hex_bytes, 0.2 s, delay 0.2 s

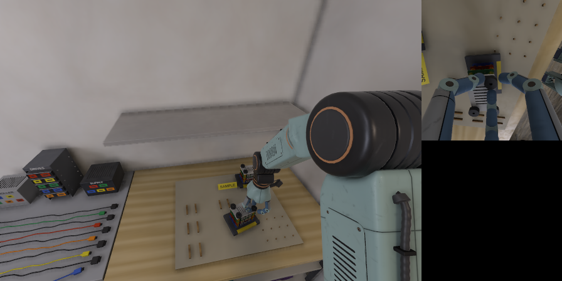R 181 616 408, 0 100 1, -18 1 -98, 28, tips 0 -22 146, 19 11 147, -18 11 146. Base. Camera 734, 0 56 83, 100 0 0

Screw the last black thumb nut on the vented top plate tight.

8008008007FA7EED97E1B80080F800800800800800800800800800800
